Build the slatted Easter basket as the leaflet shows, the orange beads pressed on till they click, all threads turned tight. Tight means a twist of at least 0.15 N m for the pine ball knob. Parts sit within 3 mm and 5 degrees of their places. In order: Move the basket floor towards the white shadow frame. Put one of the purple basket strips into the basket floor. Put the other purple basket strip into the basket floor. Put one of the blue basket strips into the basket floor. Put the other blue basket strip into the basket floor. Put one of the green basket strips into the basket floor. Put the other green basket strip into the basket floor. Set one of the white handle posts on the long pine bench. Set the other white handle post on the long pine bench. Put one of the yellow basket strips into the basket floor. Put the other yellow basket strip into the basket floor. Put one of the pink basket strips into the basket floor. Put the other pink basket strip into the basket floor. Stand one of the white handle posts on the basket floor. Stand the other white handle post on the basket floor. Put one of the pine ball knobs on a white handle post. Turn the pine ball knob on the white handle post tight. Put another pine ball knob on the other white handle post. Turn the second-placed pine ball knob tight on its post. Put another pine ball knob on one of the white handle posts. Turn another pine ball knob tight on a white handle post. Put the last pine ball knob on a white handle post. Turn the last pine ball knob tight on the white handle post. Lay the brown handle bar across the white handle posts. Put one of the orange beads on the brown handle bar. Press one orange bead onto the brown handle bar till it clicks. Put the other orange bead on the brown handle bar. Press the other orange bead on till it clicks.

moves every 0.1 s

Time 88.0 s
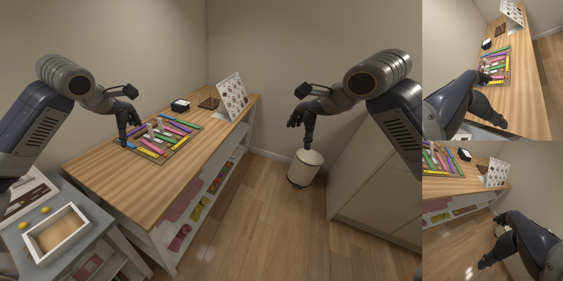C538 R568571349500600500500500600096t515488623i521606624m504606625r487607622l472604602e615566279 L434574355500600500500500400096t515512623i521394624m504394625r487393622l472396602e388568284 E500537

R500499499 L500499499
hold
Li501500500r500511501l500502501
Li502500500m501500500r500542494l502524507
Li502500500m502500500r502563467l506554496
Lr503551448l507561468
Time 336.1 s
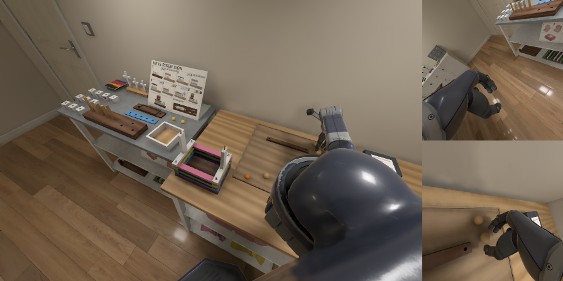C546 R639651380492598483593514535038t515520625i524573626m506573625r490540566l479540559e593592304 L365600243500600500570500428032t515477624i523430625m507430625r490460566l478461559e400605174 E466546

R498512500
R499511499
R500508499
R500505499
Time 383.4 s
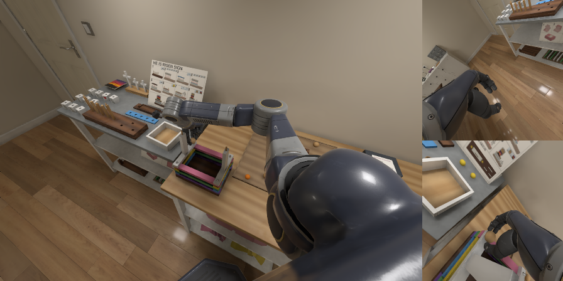C547 R478632376510598483520515597029t516525624i525568625m507570626r490542556l478542551e543572341 L365600243500600500570500428032t515477624i523430625m507430625r490460566l478461559e400605173 E466546

R500499498500451501500i499499500e534495496
R500500497500450501500
R501499497500450501500e533498492
R501499497500451501500
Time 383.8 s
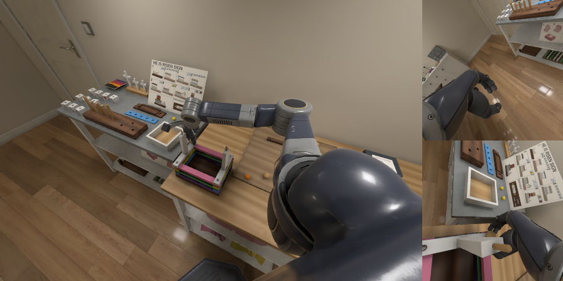C547 R478632376519598494448515584030t516525624i524569626m507570626r490542556l478542551e558570339 L365600243500600500570500428032t515477624i523430625m507430625r490460566l478461559e400605173 E466546

R501499498500452501500e523500492
R502500498499455501500e516499494
R502499499498458501500
R501499500496460501500
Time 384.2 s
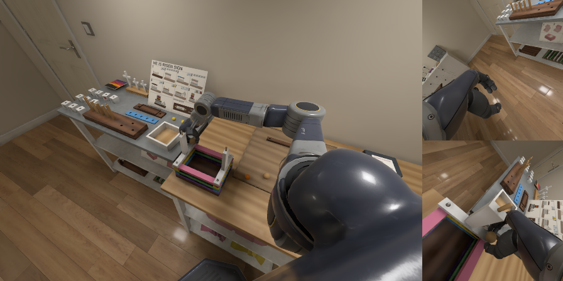C547 R478632375518598505407516533029t516525624i524568626m507570626r490542556l478542551e565571336 L365600243500600500570500428032t515477624i523430625m507430625r490460566l478461559e400605173 E466546

R502499501492462501500
R501499501490464501500
R500499500493476501500e483504505
hold
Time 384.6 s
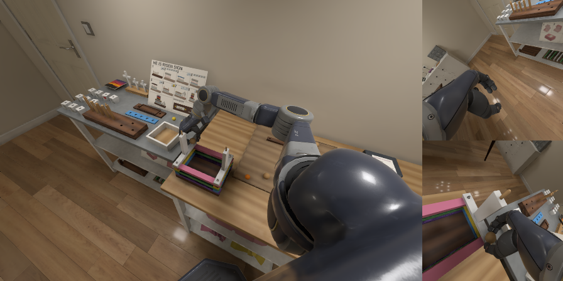C547 R478632376515599501402516490029t516525624i524567625m507570626r490542556l478542551e559575337 L365600243500600500570500428032t515477624i523430625m507430625r490460566l478461559e400605173 E466546

Rt499500500i500501500r500500503l500500503
Rr500499504l500499503
Ri500502500r500499508l501498506
Ri500501500l500499503
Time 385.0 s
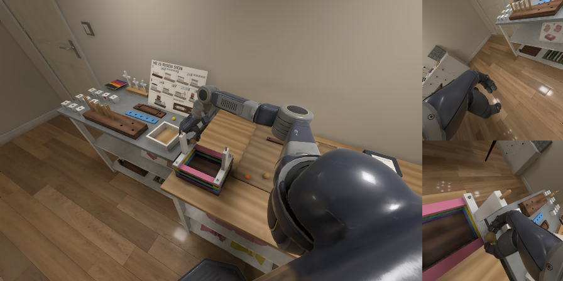C547 R478632376516599501402516490029t516525624i524569625m507570626r490540562l479540556e559575337 L365600243500600500570500428032t515477624i523430625m507430625r490460566l478461559e400605173 E466546

R501500500l500500503
R501500500r500500502l500500502
R501500500
hold
Rl500500501
hold
Rt499504500i500495500m500494499l501499501
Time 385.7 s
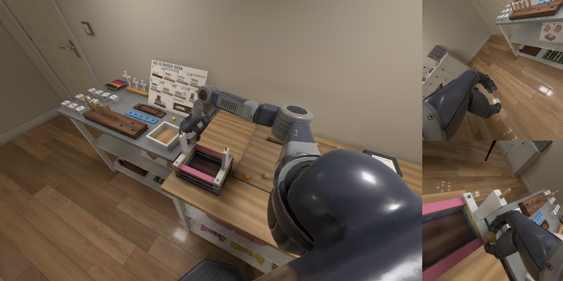C547 R478632376516599501402516490030t516525624i524569625m507570626r490540566l478540559e559575337 L365600243500600500570500428032t515477624i523430625m507430625r490460566l478461559e400605173 E466546

R500499498
R500499498500499501500t500504500i500495500m500494500
Rt500501500i500499500m500499500
Rt501506498i500498499m500498498
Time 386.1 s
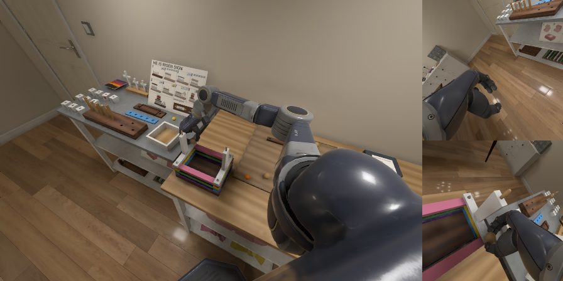C547 R478632376515599501402515489024t515527625i524565626m507566626r490540566l479539559e559575337 L365600243500600500570500428032t515477624i523430625m507430625r490460566l478461559e400605173 E466546

R501499499500501500500t501510497i499496498m500496497r500500497l500500498
R501499498503508500500t501512497i499495498m499494497
R501499498507522500500t501510498l501500497
R500499498509534500500r500500497e518485496
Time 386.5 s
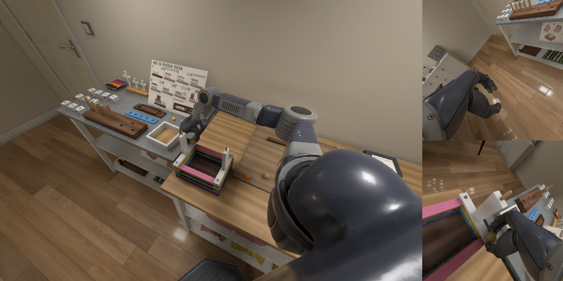C547 R478632375516599503401516499022t515528624i524564625m506566625r490540563l479539557e563575336 L365600243500600500570500428032t515477624i523430625m507430625r490460566l478461559e400605173 E466546

R500499499507539500500m500494498l501501497e510489498
R500499499504540500500r500500497
R500499500502543499500
R500499501501546499500m500493498r499500497l500500498
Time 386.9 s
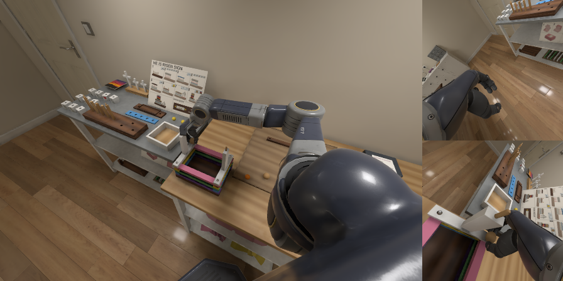C547 R478633375519598500423514562022t514529624i524565625m506567625r491540560l480540554e564570336 L365600243500600500570500428032t515477624i523430625m507430625r490460566l478461559e400605173 E466546

R500499501501548500500e475497509
R500499501501550500500
R501499501500550499500r500501498l500501499e464501509
R501499501500550499500
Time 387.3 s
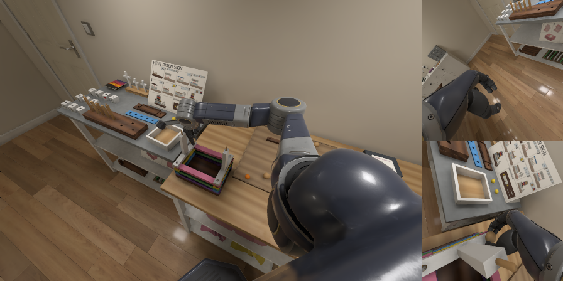C547 R478633376515598490476514596022t515529624i524565625m506567626r490540558l479540553e552570340 L365600243500600500570500428032t515477624i523430625m507430625r490460566l478461559e400605173 E466546

R501499501500551499500e461504505
R502499501500551499500r500502499l500501499
R502499501500550499500e461504501
R502500501500550500500
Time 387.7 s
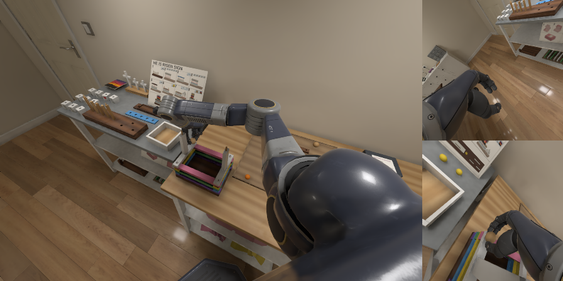C547 R478632376503598481557514581022t515529624i524565625m506566626r490542556l478541551e536572342 L365600243500600500570500428032t515477624i523430625m507430625r490460566l478461559e400605173 E466546

R501499500500541500500
R501499499500521499500
hold
hold
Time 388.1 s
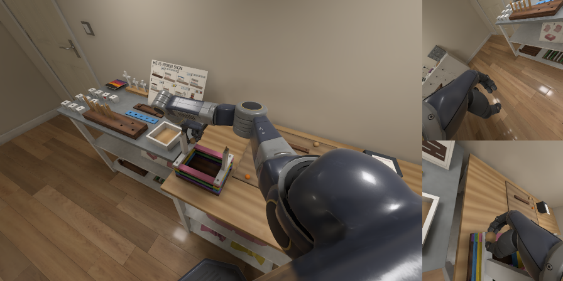C547 R478632377496598481583513554022t514529624i524564625m506567626r490543556l478542551e529574341 L365600243500600500570500428032t515477624i523430625m507430625r490460566l478461559e400605173 E466546

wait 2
R500499499
Rt503510497m500493497
hold
R500498499
hold
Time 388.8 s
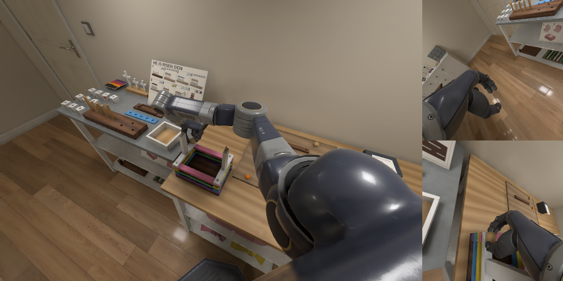C547 R477632376496598481583513554022t515529624i524565625m506567626r490543556l478542551e528574341 L365600243500600500570500428032t515477624i523430625m507430625r490460566l478461559e400605173 E466546

hold
Rt502508498i499496499
R501498499t501504499i500498500m500497499
R501498498500499501500t500499500i500501500m500501500
R500499498500496500500t500498500i500502500m500502500
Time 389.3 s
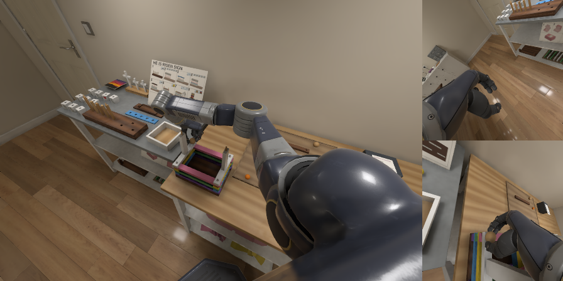C547 R477632376496598481583514555023t515529624i524566625m507568626r490543556l478542551e529574341 L365600243500600500570500428032t515477624i523430625m507430625r490460566l478461559e400605173 E466546

R500499498500479500500t500498500i500502500m500502500e511494502
R500499498500461500500t500498500
R500499498500452500500
R500500498500450501500e534494500
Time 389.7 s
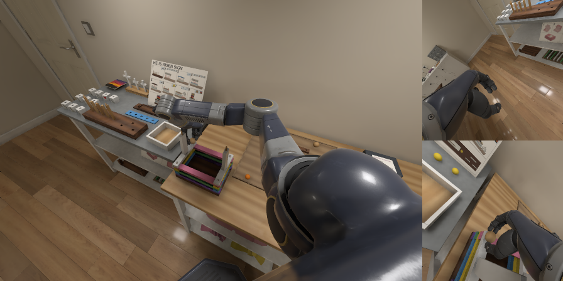C547 R477632376506598482546514588028t515526624i524569625m506570626r490543556l478542551e538572342 L365600243500600500570500428032t515477624i523430625m507430625r490460566l478461559e400605173 E466546

R501500497500450501500
R501500497500451500500e535494496
R501499498500451500500r500499502l500499501
R501499497500450501500e533499492
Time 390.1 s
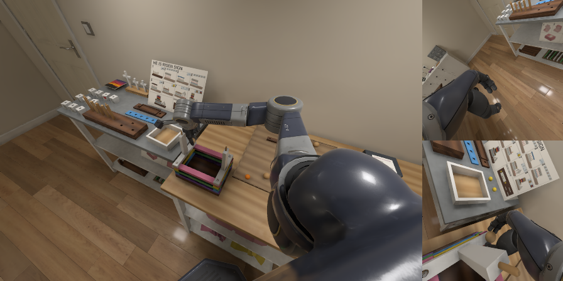C547 R477632376517598490473514595028t515526624i524568625m506570626r490542556l478541551e554569340 L365600243500600500570500428032t515477624i523430625m507430625r490460566l478461559e400605173 E466546

R501500497499451501500l500500501
R502500498499452501500r500500501l500500501e523501492
R502499499499455501500m500499499e517497494
R502499499498458501500
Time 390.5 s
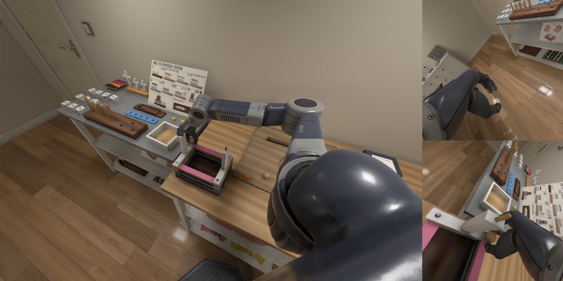C547 R477632375519598501421515560028t515526624i524568625m506570626r490542558l478541553e564569337 L365600243500600500570500428032t515477624i523430625m507430625r490460566l478461559e400605173 E466546

R502500499495460501500
R502500500492461501500
R501499501491463501500
R500499500493477501500e484506504
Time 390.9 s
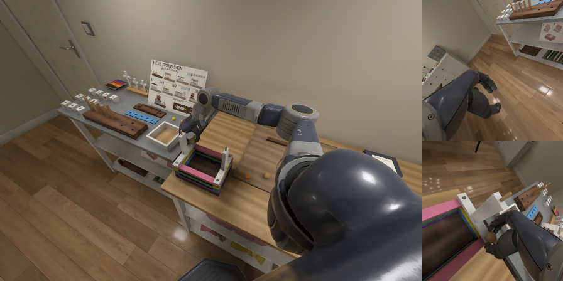C547 R478632375516599503401516496028t515526624i524568625m506570625r490542558l478541553e561574337 L365600243500600500570500428032t515477624i523430625m507430625r490460566l478461559e400605173 E466546

R500499499497492501500r500500501l501500501
Rt500499500r500500502l501499502
Rl501499502
Rr500500502l500499502
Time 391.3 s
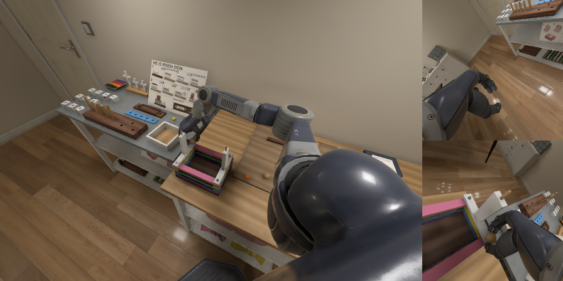C547 R478632375515599501402515489029t515525624i524568625m506570625r490542560l479540555e559575338 L365600243500600500570500428032t515477624i523430625m507430625r490460566l478461559e400605173 E466546

R501500500i500501500r500500502l500499502
R502501501l500499503
Rr499500502
Rt500499501
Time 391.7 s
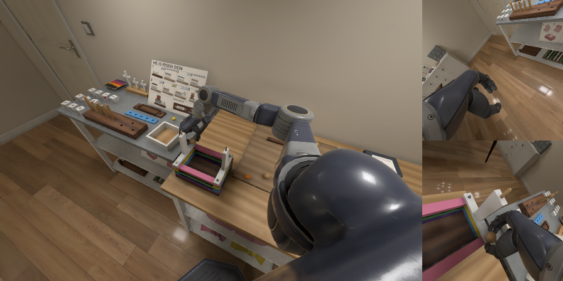C547 R478632376515599501402515489029t515525624i524569625m506570625r490542563l478539558e559575337 L365600243500600500570500428032t515477624i523430625m507430625r490460566l478461559e400605173 E466546

Rr500500502l501500502
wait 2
R500499499501500499500t500506500i500495500m500495500r500499502
hold
Rt500506500i500495500m500499500
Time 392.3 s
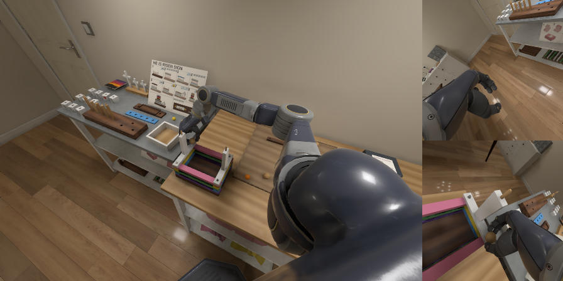C547 R478632376515599502402516489025t515527625i524566626m507567626r490541566l479539559e559574338 L365600243500600500570500428032t515477624i523430625m507430625r490460566l478461559e400605173 E466546

R501500499t500503499i499499499m500499499
R501500499500501500500t501507498i499497499m500496499r500500499l500501499
R501500499501504500500t501511497i499495499m500494498r500500497l500500497
R501499499505516500500t501509498i499496499m500495499
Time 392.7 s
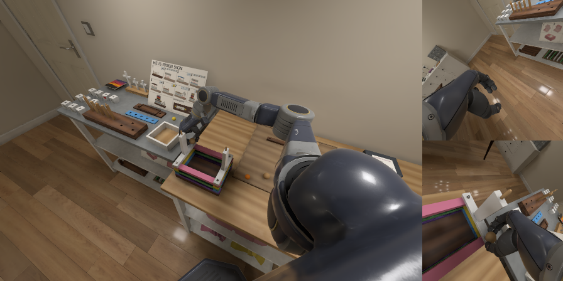C547 R478632376516599502401516495023t514529624i524566625m507567625r490541564l479539558e560574337 L365600243500600500570500428032t515477624i523430625m507430625r490460566l478461559e400605173 E466546

R501499498509530500500r500500497l501500497e518486496
R501500498509537500500i499496499r500500497l501501497
R500500499505540500500m499495498e501490501
R500500501503542500500t502509498i499495499m499494498r500500497l500500498
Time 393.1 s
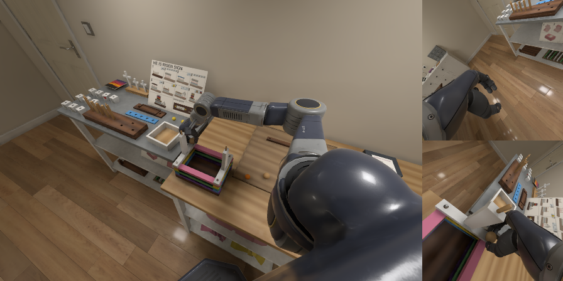C546 R478632376519598503415515550023t514529624i524566625m506568626r490540561l479540554e565569337 L365600243500600500570500428032t515477624i523430625m507430625r490460566l478461559e400605173 E466546

R500500501501545499500t503510497i499494498m499493497l500500498
R500499501500547500500t502507498i499496499m500495498r500501497l500500498
R501500502501549500500l500501498e472497509
R501500502501550500500t502508498i499495499m500495498
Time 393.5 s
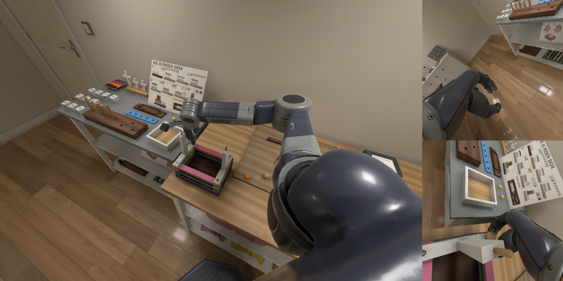C547 R477632376517598490469514594023t515529624i524566625m506567625r490541558l479540552e556567339 L365600243500600500570500428032t515477624i523430625m507430625r490460566l478461559e400605173 E466546

R501499502500550500500r499501499l500501499e462500508
R501499502500551500500t501509498r499501499l500501499
R502499502500551499500
R502500501500550499500t501511497m500495498r500501499e462508501
